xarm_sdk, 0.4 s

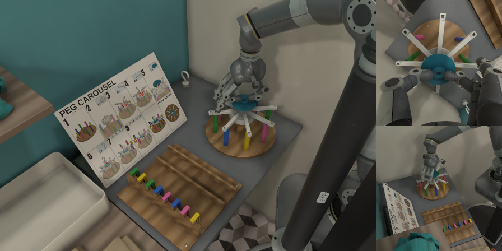R 432 320 154, 0 1 -100, -31 95 1, 21, tips 0 -25 158, 30 95 176, 0 20 161, -30 95 176. Base. Camera -388 292 847, 68 20 -71, 24 -97 -4
arm.set_servo_cartesian([432.5, 320.5, 154.0, 179.5, 0.1, -161.8])
arm.set_gripper_position(119)
arm.move_thumb(0.0, -24.7, 158.2)
arm.move_index(30.3, 94.9, 176.2)
arm.move_middle(0.0, 20.0, 160.7)
arm.move_ring(-30.3, 94.8, 176.0)
base.move(0.0, 0.0, 0.0)

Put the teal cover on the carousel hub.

arm.set_servo_cartesian([432.6, 320.9, 152.4, 179.0, 0.1, -161.8])
arm.set_gripper_position(37)
arm.move_thumb(0.0, -17.2, 154.5)
arm.move_middle(0.0, 7.6, 154.5)
arm.move_ring(-30.3, 94.4, 176.1)
base.move(0.1, 0.0, 0.0)
